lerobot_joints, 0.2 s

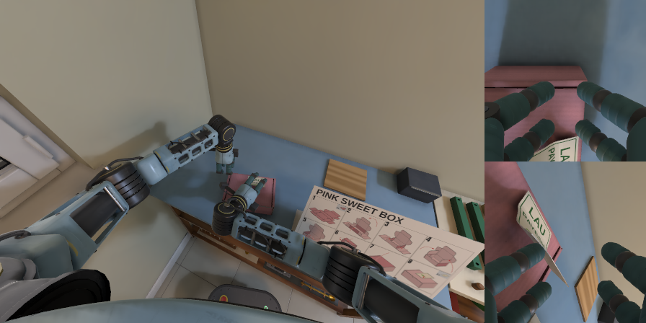R joints 29 -1 -78 78 -33 -94 106, 483 15 155, 81 -33 -49, 38 -34 86, 45, tips 19 -24 131, 19 37 132, -19 37 132, -19 -20 131. L joints 53 20 -61 67 51 -86 -142, 555 139 143, 5 0 -100, 100 -1 5, 17, tips 19 17 131, 19 -16 131, -19 -17 131, -19 17 131. Torso joints 871. Base. Head 9 52. Camera 129 14 745, 61 9 -79, 15 -99 0
{"right_j1.pos": 29.0, "right_j2.pos": -1.4, "right_j3.pos": -77.5, "right_j4.pos": 78.5, "right_j5.pos": -32.5, "right_j6.pos": -94.0, "right_j7.pos": 106.0, "right_grip.pos": 40, "right_thumb_x.pos": 18.7, "right_thumb_y.pos": -23.9, "right_thumb_z.pos": 130.8, "right_index_x.pos": 18.6, "right_index_y.pos": 37.0, "right_index_z.pos": 131.6, "right_middle_x.pos": -18.6, "right_middle_y.pos": 36.5, "right_middle_z.pos": 131.6, "right_ring_x.pos": -18.6, "right_ring_y.pos": -20.1, "right_ring_z.pos": 130.6, "left_j1.pos": 52.9, "left_j2.pos": 20.4, "left_j3.pos": -60.8, "left_j4.pos": 67.2, "left_j5.pos": 51.3, "left_j6.pos": -86.2, "left_j7.pos": -142.4, "left_grip.pos": 15, "left_thumb_x.pos": 18.6, "left_thumb_y.pos": 16.9, "left_thumb_z.pos": 131.4, "left_index_x.pos": 18.6, "left_index_y.pos": -16.3, "left_index_z.pos": 130.7, "left_middle_x.pos": -18.6, "left_middle_y.pos": -17.0, "left_middle_z.pos": 131.3, "left_ring_x.pos": -18.6, "left_ring_y.pos": 16.8, "left_ring_z.pos": 131.0, "t1.pos": 871.3, "forward.pos": 0.0, "left.pos": 0.0, "turn_left.pos": 0.0, "pan.pos": 8.5, "tilt.pos": 51.6}

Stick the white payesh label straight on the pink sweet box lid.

{"right_j1.pos": 26.2, "right_j2.pos": -2.0, "right_j3.pos": -80.6, "right_j4.pos": 74.1, "right_j5.pos": -37.0, "right_j6.pos": -92.4, "right_j7.pos": 112.3, "right_grip.pos": 40, "right_thumb_x.pos": 18.8, "right_thumb_y.pos": -23.9, "right_thumb_z.pos": 130.3, "right_index_x.pos": 18.6, "right_index_y.pos": 36.7, "right_index_z.pos": 131.6, "right_middle_x.pos": -18.6, "right_middle_y.pos": 36.3, "right_middle_z.pos": 131.6, "right_ring_x.pos": -18.6, "right_ring_y.pos": -19.4, "right_ring_z.pos": 130.1, "left_j1.pos": 54.5, "left_j2.pos": 9.5, "left_j3.pos": -63.2, "left_j4.pos": 56.6, "left_j5.pos": 48.6, "left_j6.pos": -83.1, "left_j7.pos": -140.4, "left_grip.pos": 16, "left_thumb_x.pos": 18.6, "left_thumb_y.pos": 16.8, "left_thumb_z.pos": 131.4, "left_index_x.pos": 18.6, "left_index_y.pos": -16.4, "left_index_z.pos": 130.7, "left_middle_x.pos": -18.6, "left_middle_y.pos": -17.6, "left_middle_z.pos": 131.8, "left_ring_x.pos": -18.6, "left_ring_y.pos": 16.8, "left_ring_z.pos": 131.4, "t1.pos": 871.3, "forward.pos": 0.2, "left.pos": 0.1, "turn_left.pos": 0.0, "pan.pos": 8.5, "tilt.pos": 51.6}
